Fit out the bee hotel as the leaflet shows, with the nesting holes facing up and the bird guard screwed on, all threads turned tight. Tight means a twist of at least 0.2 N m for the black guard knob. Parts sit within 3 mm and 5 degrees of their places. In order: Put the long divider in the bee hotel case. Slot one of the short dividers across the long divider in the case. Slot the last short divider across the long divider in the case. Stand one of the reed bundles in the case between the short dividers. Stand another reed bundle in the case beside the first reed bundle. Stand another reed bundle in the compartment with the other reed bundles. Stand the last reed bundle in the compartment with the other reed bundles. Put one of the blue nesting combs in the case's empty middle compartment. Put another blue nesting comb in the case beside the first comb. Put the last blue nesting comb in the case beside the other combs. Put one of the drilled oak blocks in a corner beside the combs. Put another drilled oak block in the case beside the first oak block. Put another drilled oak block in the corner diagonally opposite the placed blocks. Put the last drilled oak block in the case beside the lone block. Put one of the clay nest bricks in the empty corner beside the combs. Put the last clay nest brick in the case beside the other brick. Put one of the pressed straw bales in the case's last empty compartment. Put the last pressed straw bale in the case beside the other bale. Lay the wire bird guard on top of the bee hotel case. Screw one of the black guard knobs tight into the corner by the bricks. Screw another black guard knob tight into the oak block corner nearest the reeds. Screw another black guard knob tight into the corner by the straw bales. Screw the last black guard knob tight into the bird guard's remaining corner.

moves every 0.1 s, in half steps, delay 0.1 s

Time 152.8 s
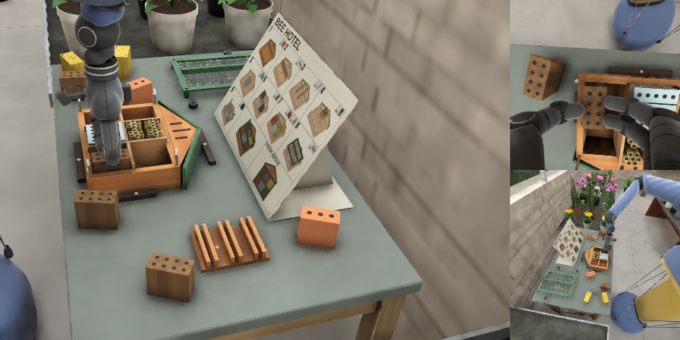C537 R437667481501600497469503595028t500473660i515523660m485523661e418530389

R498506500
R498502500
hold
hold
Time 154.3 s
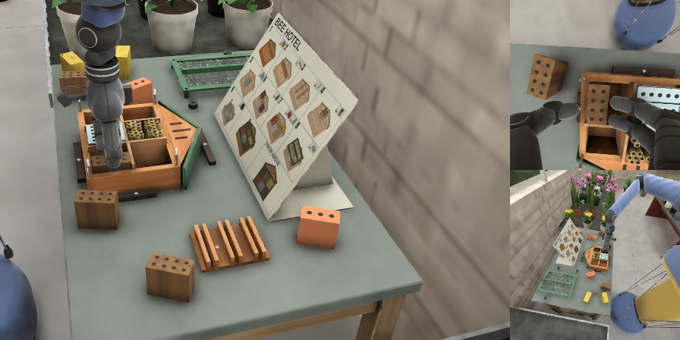C537 R438666479501600497469503595046t500464659i515533661m485533660e417529388

R545490415500514500500
R548494412500518500500
R548496412500522498500
R548496412498526498500
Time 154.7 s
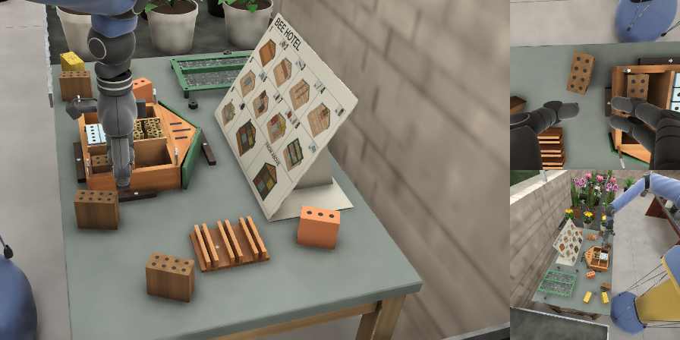C537 R448664462501600497479503598046t500465658i515533661m485534660e405528378

R547496412498528500500
R548496412500528500500
R548498410500526498500
R548498410498526498500
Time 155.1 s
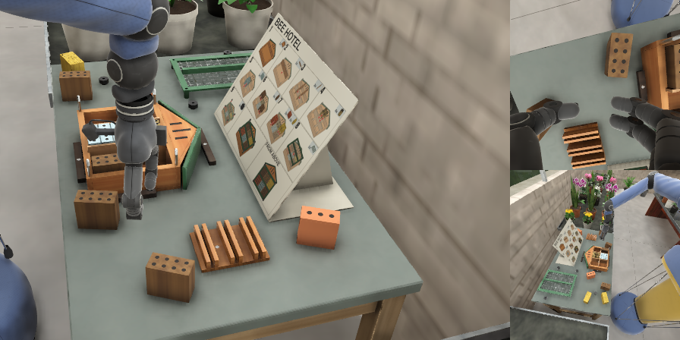C537 R459664443499600497499503600046t500465658i515533661m485534660e396527371

R546496412498522498500
R545498415500518498500
R539500426500512498500
R532504440498508498500
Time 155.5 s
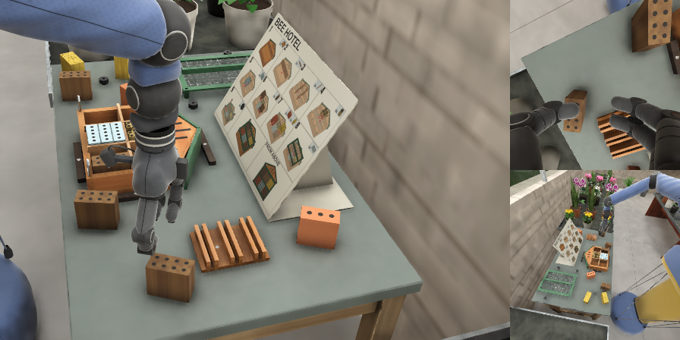C537 R470664423499600497516503599046t500465658i515533661m485534660e392527369

R520512461
R509516484
R499510496
R496502501
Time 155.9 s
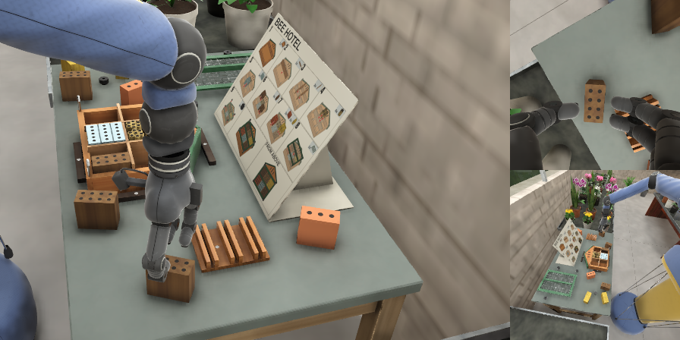C537 R476667414499600497519503598046t500465658i515533661m485534660e393527369

hold
hold
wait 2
R498496502
hold
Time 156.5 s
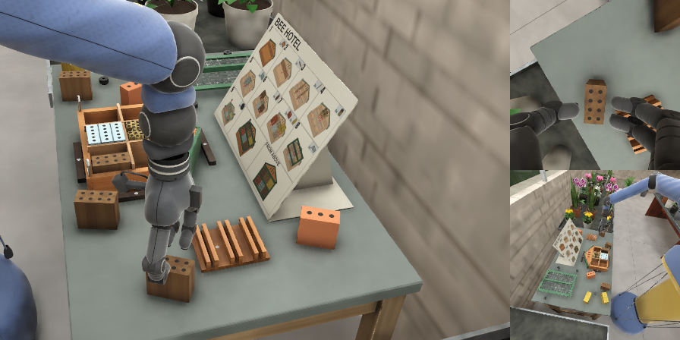C537 R475668414499600496519504598046t500465658i515533661m485534660e393528369

hold
hold
R498504500t500504500i500494499m500495500
R498512500500502502500
R497514503t500504500
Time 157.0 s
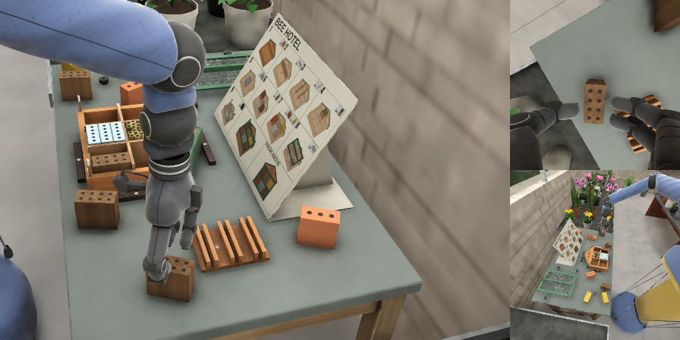C537 R476669414499600496519504598045t500465658i515532660m485533660e393528369

R498512502t500505500i500495500m500495500
Ri500495500m500495500
R496498501t500504500i500495500m500495500
Rt500503500i500495500m500495500
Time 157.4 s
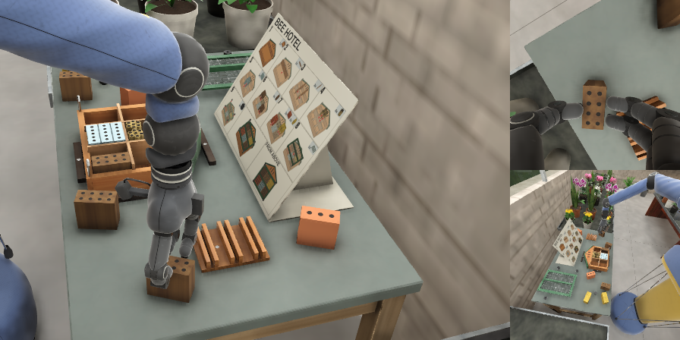C537 R476672414498600497520504598032t500471659i515525660m485527660e395528370

Rt500498500i500500501m500495500
Rt500500499i500499500m500501500
Rt500506497i500495498m500497498
Rt500504498i500497498m500499499
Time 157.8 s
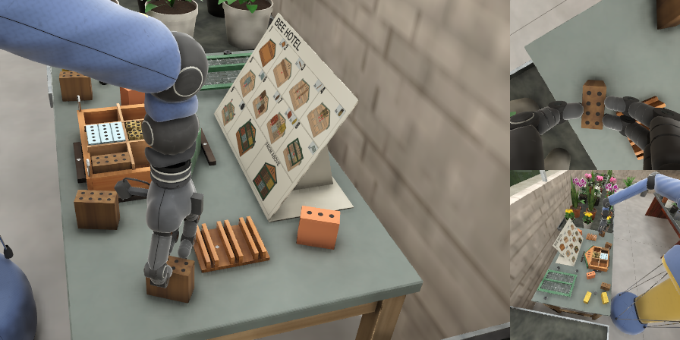C537 R476672414498600497520504598030t500471659i515523660m485523660e395528370

Rt500505498i500496498m500496499
Rt500506498i500496499
Ri500495499m500496499
Rt500507498m500495499
Rt500508497i500494498
hold
Rt500509496m500494498
hold
Ri500493497m500493497
Rt500510495i500492497
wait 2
R496494501t500512494i500491496m500492496
R496490501
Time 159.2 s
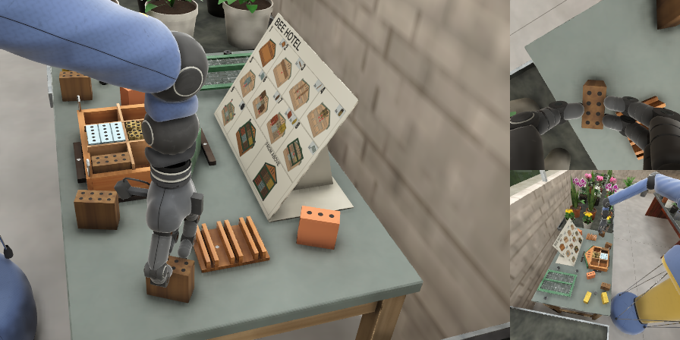C537 R476672414498600497520504598029t500472659i515523660m485523660e395528370

R497472503t500513494i500490496m500490496
R493452508500498500500
R484434528500496500500t500514493i500489496
R471428553500494500500
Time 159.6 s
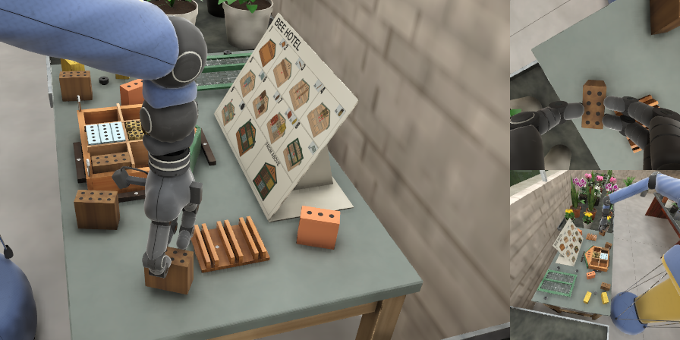C537 R475665415499600497519504598028t500472660i515522660m485523660e393527369

R459440574500492500500t500515492i500488495m500489495
R454458590500488500500
R449472597500482502500t500516491i500487494m500488494
R448480599500478502500
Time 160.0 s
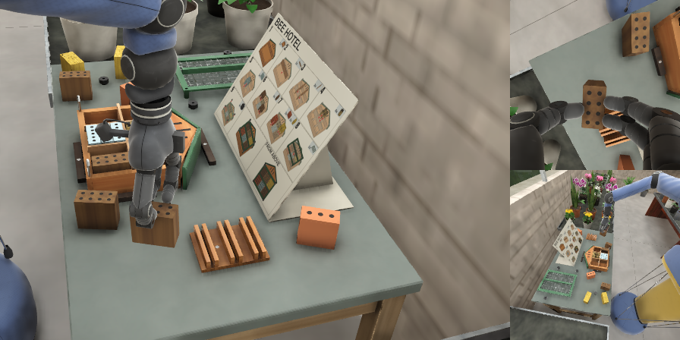C537 R466654431500600496511504599028t500472660i515522661m485523660e390526367

R447486597500476502500
R447488597500476502500t500518490m500487494
R445488598500474502500
R447486595500474502500i500486493m500486494e540500526
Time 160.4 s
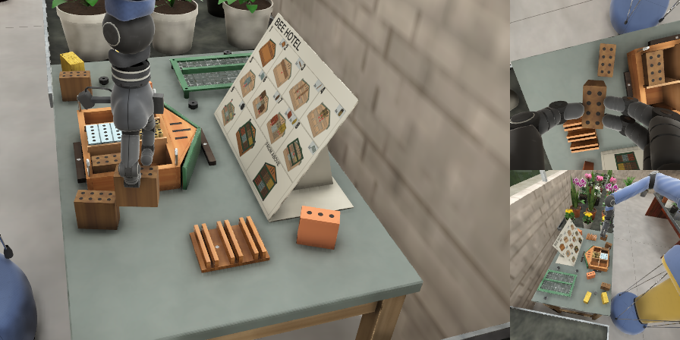C537 R455651452500600496493504600028t500472660i515523661m485523660e396527371

R445486598502476502500e546498533
R447488597502478502500e549500538
R447488595500482500500
R447488593500484500500
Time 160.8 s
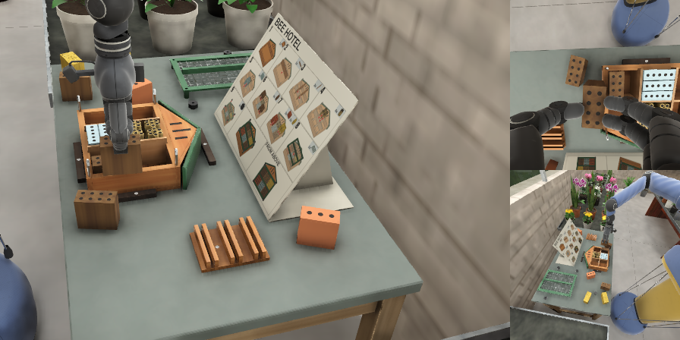C537 R444649473501600497476503597028t500472660i515522661m485522660e406527379

R453492584500488502500
R462496570500492502500
R475504544
R484510522e514502515
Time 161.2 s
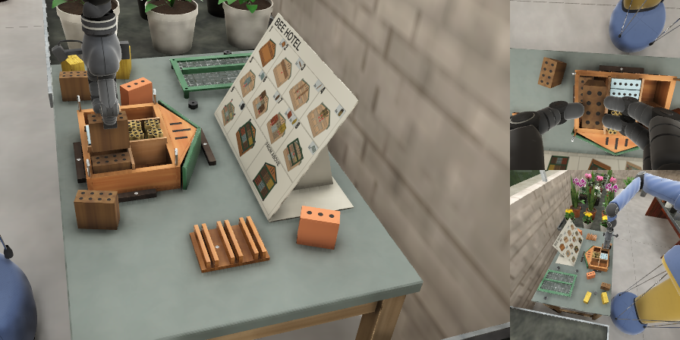C537 R435649489501600496468504595028t500472660i515522661m485522660e419529390

R491508508
hold
hold
hold
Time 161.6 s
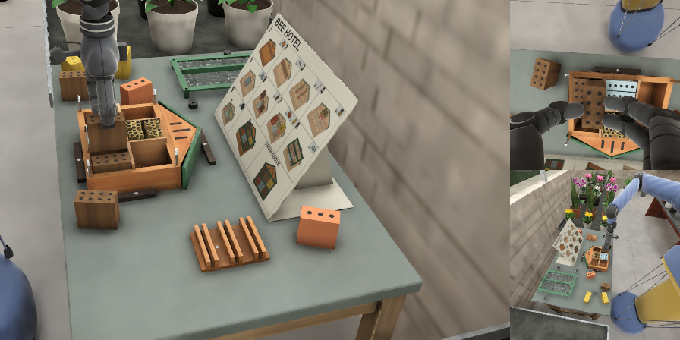C537 R434650491500600497468503595028t500472660i515522661m485522660e421529392

R497498503502500500500
R495502503
R494504501502500500500
R496506501
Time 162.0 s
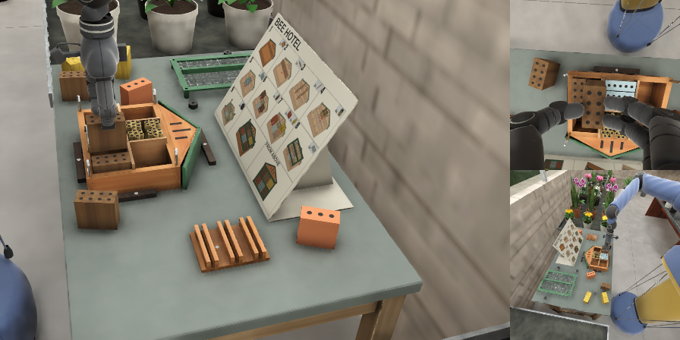C537 R434651491500600498468502595028t500472660i515522661m485522660e421530392

R498506498
R498502498
R498500498
R498502500
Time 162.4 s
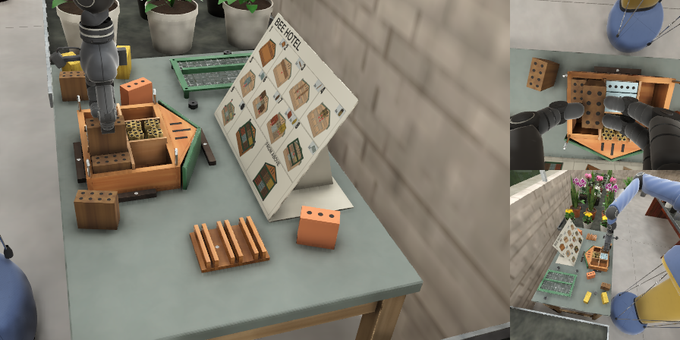C537 R434653490500600498468502595028t500472660i515522661m485522660e420530392

R498504500
R498506502
R498506502
R498508502
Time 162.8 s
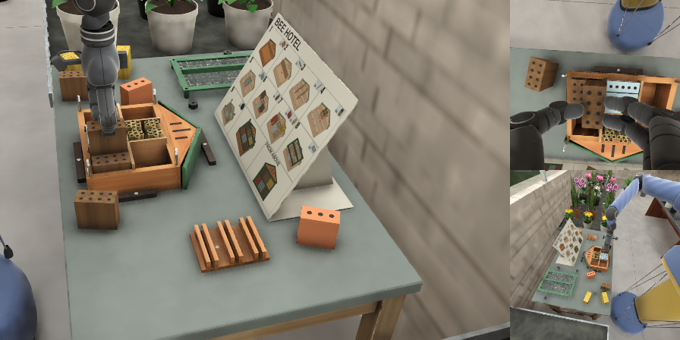C537 R434655490500600498468502595028t500472660i515522661m485522660e420531392

R498508502
R498508500
R496508501
R496508501
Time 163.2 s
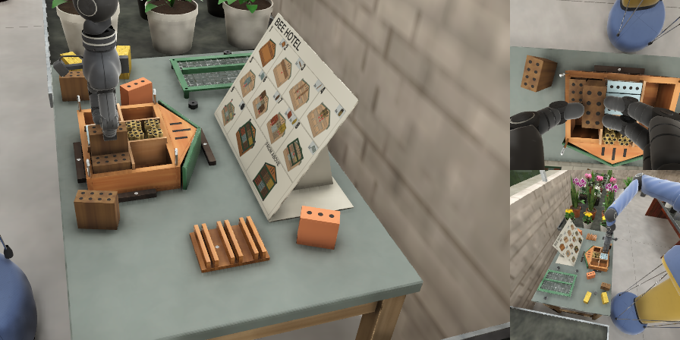C537 R434657491500600498468502595028t500472660i515522661m485522660e421532392

R498508500
R498508500
R496508501
R496506501t500519489i500486494
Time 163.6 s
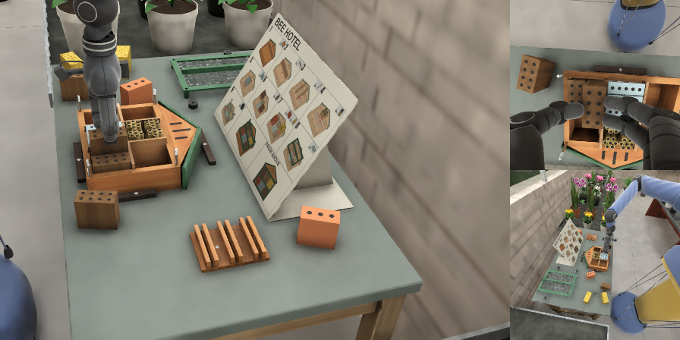C537 R434660491500600498468502595028t500472660i515522661m485522660e421533393

R496506501
R496508501
R496508501
R496508501
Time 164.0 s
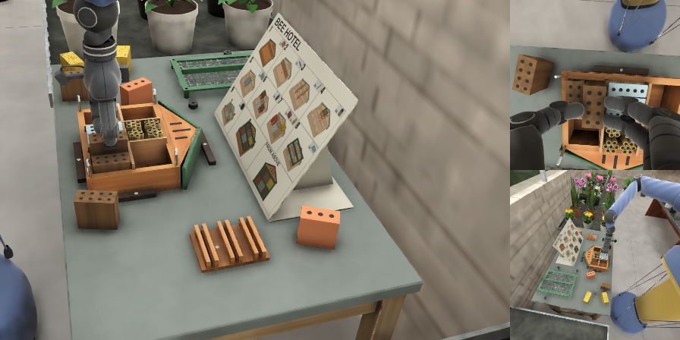C537 R434662491500600498468502595028t500472660i515523661m485523661e422534393

R496508501
R498508500
R498506500
R498508500
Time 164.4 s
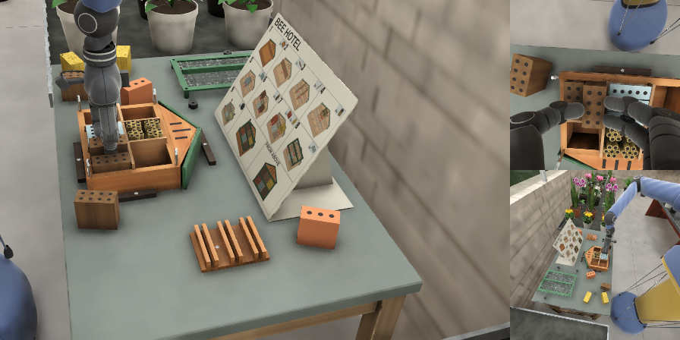C537 R434665491500600498468502595028t500472660i515523661m485523661e422535394

R497508503
R497508503
R498506500
R498502500
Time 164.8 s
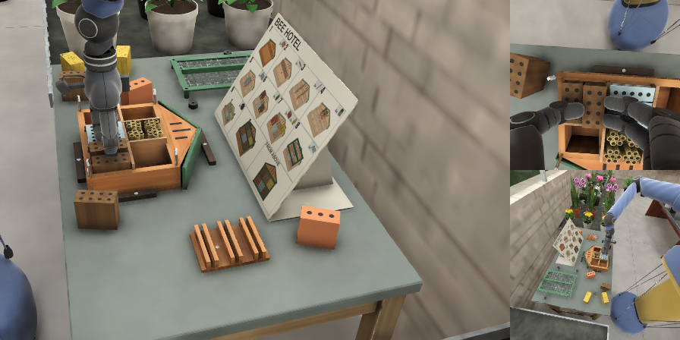C537 R434667491500600498468502595028t500472660i515523661m485523661e422536394

hold
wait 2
R497498503t500514492i500489495m500489495
Rt500505498i500496499m500496499
R498498500t500499500i500501500m500501500
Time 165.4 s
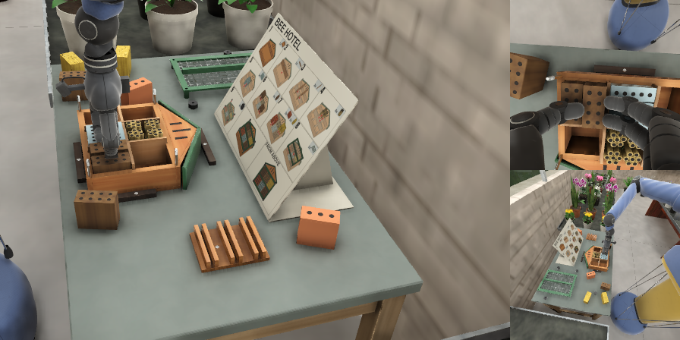C537 R434668491500600498468502595028t500472660i515523661m485523661e422536394

Rt500498500i500502500m500502500
R496496501t500496500i500504500m500504500
R496490501t500493500i500509500m500508500
R497478497t500492500i500511500m500510500
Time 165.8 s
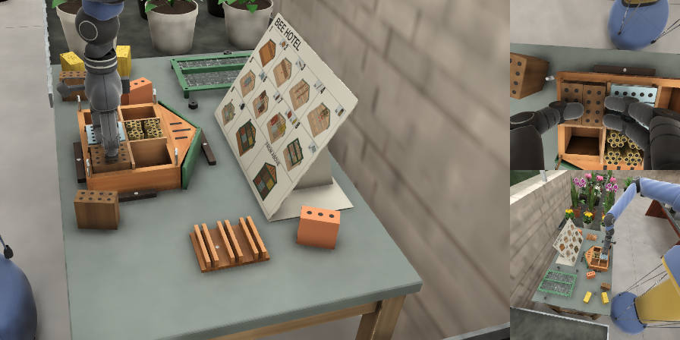C537 R434668491500600498468502595032t500470660i515524661m485524661e422536394

R499464486500504500500t500495499i500508499m500508499e480482476
R503462458500510500500t500498499e459476454
R507468429500514500500e437476434
R508480412502518500500e423478429
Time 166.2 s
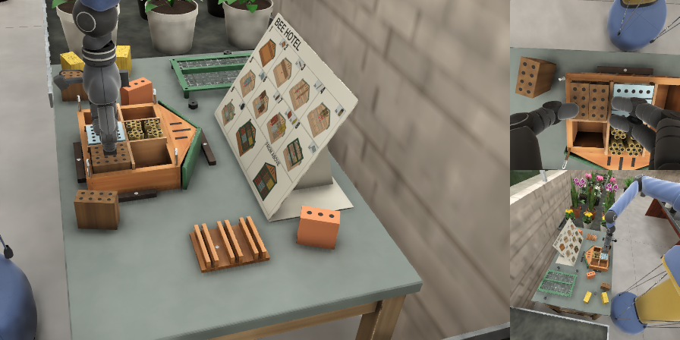C537 R435662486501600498472502596048t500464659i515534661m485534660e418533389

R508490404502524500500
R510500406502524500500
R510508412500522500500
R509516427500518500500
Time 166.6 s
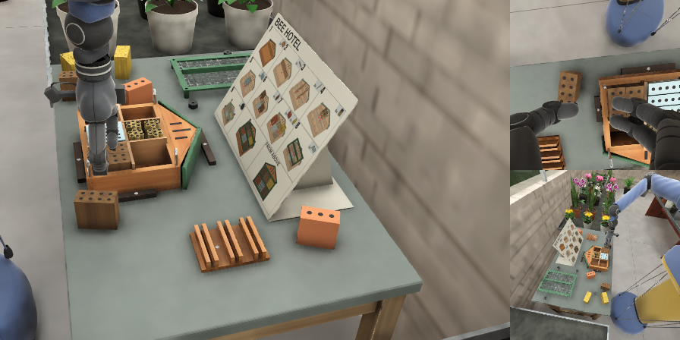C537 R437660466500600500487500599048t500464659i515534660m485534660e401529375

R507522445500512500500
R502526471500506500500
R500524490
R498514500
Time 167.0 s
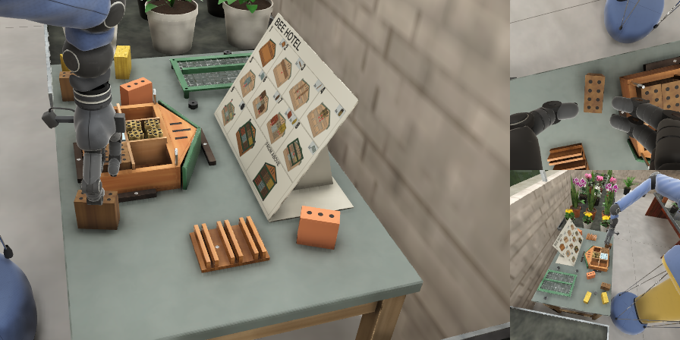C537 R439665454499600500497500600048t500464659i515534660m485534660e393528369

hold
hold
hold
R494506499t500505500i500495500m500495500
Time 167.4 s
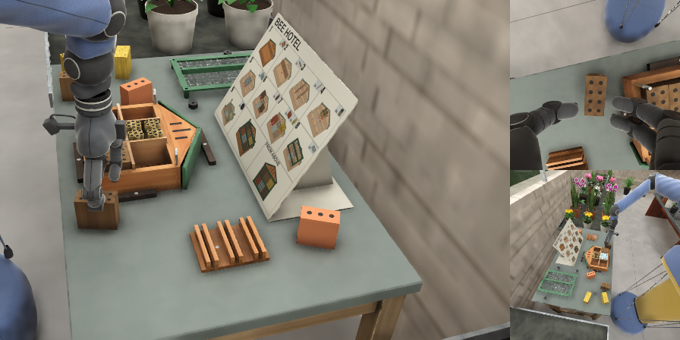C537 R439667454500600500497500600048t500464659i515534660m485534660e394529370

R492516500500502500500
R494524501i500495500m500495500
R498526500t500506500i500495500m500495500
R498524500i500495500m500495500
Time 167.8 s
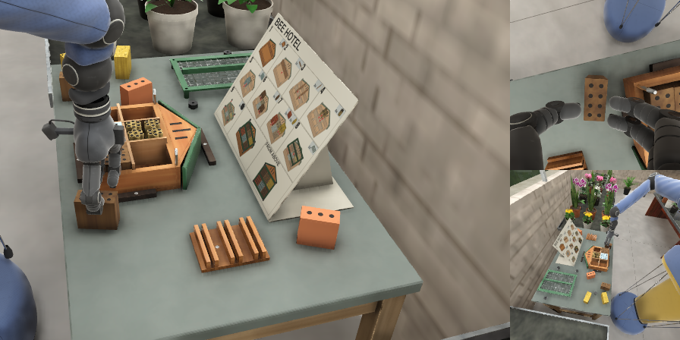C537 R438671454499600500498500600040t500468659i515530660m485530660e395529370

R496514501t500504500i500495500m500495500
R496506501t500500499i500498499m500498499
Rt500506496i500493497m500494497
Rt500513493i500489494m500489495
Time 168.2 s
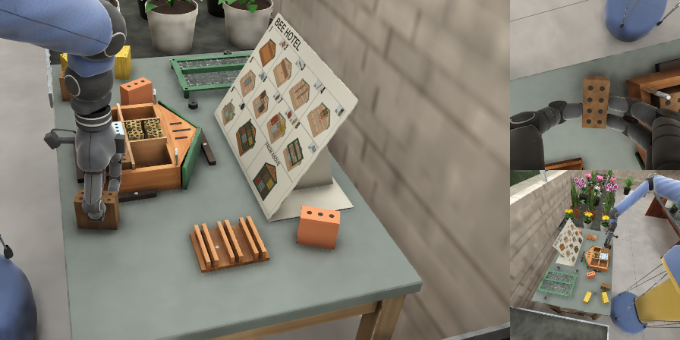C537 R438675454499600500498500600033t500471659i515527660m485527660e396530371

R498498500t500515493i500488494m500488495
Rt500515494i500487495m500487496
hold
R498492502
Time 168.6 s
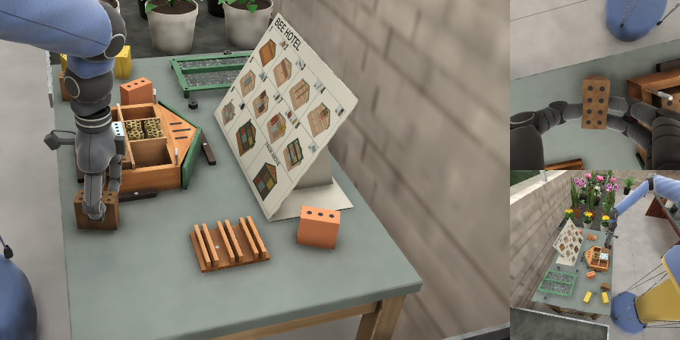C537 R438675454500600500498500600031t500472657i515526659m485526659e396530371

R497474503
R497450503
R497422503
R497402507
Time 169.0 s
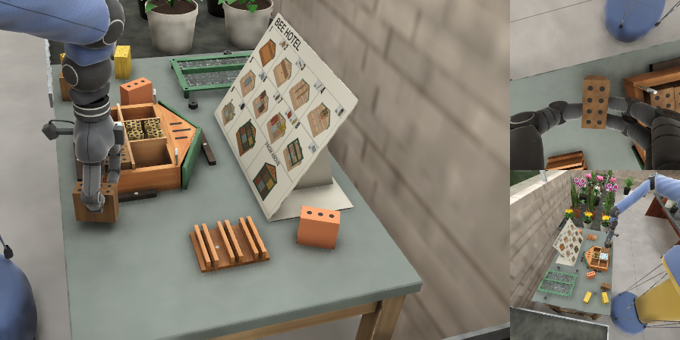C537 R438668454500600501498499600031t500472658i515525660m485525660e394529370

R497398523500498502500
R500406545500496502500
R504438575498494502500
R507470599498492500500e584506556
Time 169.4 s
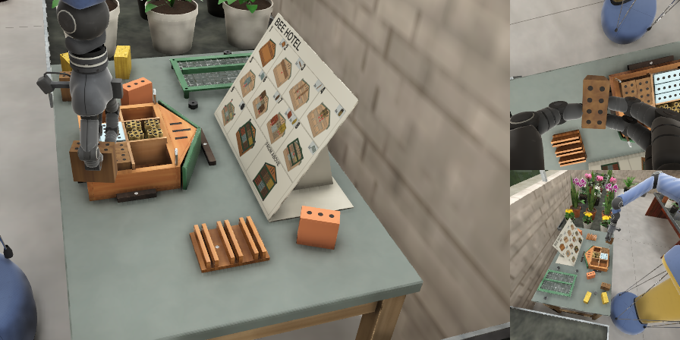C537 R439648460500600501496499600031t500472658i515525660m485525660e391526368

R508490613498490500500e597504569
R506494615500488500500
R504496612500486502500
R503496608500484500500
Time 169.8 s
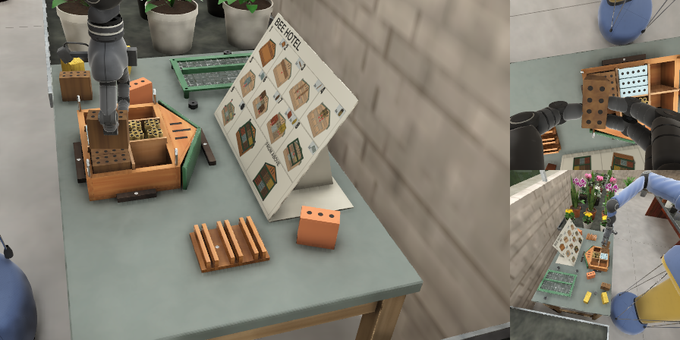C537 R441646484500600500488500599031t500472658i515525660m485525660e411527382

R503496610500484500500
R504496612500484500500e576508588
R506496611502486500500e572498595
R506496613502488500500e571480603
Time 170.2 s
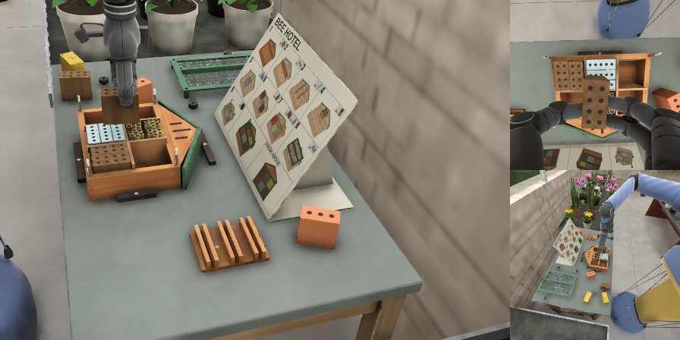C537 R442646507500600500476500597031t500472658i515525660m485525660e429530402

R505496609502490500500e563484603
R504498605502492500500e555494601
R502514585e538514582
R501530563500498500500e528522562
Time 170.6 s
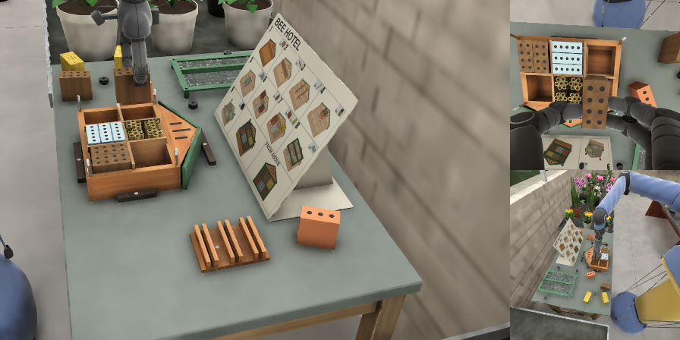C537 R443647531499600501469499595031t500472658i515525660m485525660e444527425

R499536533
R498532509502498498500
R498514498m500487494
hold
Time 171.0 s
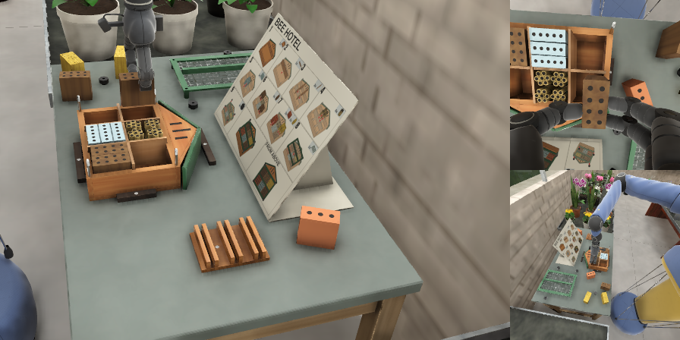C537 R444655537500600500468499595031t500472658i515525660m485525660e448531435

hold
hold
hold
hold
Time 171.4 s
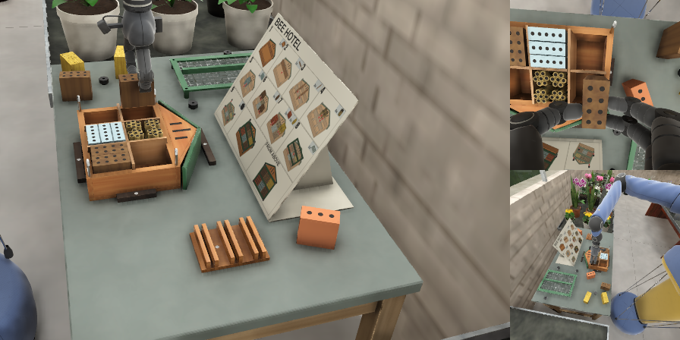C537 R444655537500600501468499595031t500472658i515525660m485525659e448531435

R496498501
hold
R496498501
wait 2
R498496500
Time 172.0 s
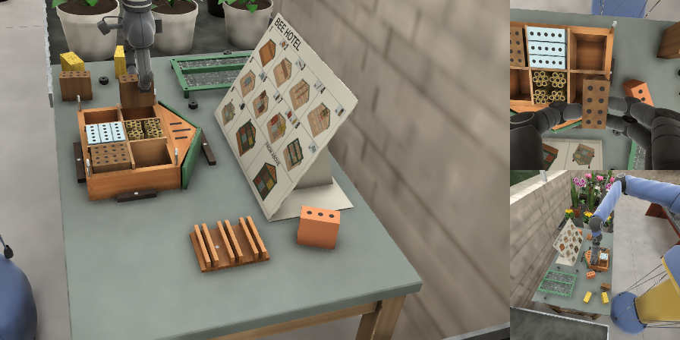C537 R443655537500600501468499595031t500472658i515525660m485525659e448531435

R498498500
R498502498502500500500
R498506498
R498508498
R496508501
